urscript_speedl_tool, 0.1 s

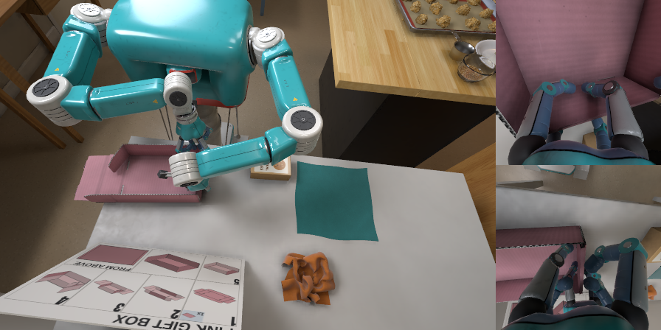R -127 650 397, 11 98 -18, 70 -20 -68, 25, tips 0 -19 130, 20 0 91, 0 20 91, -20 0 91. L -116 703 313, 1 95 31, -70 -21 68, 14, tips 0 16 121, 14 0 121, 0 -12 120, -13 0 120. Base. Camera 1488, 4 88 47, 100 -5 0

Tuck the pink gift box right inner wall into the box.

speedl(in_tool([0.007, 0.009, -0.035, 0.00, 0.00, 0.00]), a=5) # right
rq_move(185) # right
set_thumb([0.000, 0.119, -0.013]) # right
set_index([0.000, 0.000, 0.000]) # right
set_middle([0.000, 0.000, 0.000]) # right
set_ring([0.000, 0.000, 0.000]) # right
speedl(in_tool([0.001, -0.001, -0.004, 0.00, 0.00, 0.00]), a=5) # left
rq_move(254) # left
set_thumb([0.000, 0.000, 0.000]) # left
set_index([0.000, 0.000, 0.000]) # left
set_middle([0.000, 0.010, -0.009]) # left
set_ring([0.000, 0.000, 0.000]) # left
set_base([0.000, 0.000, 0.00])
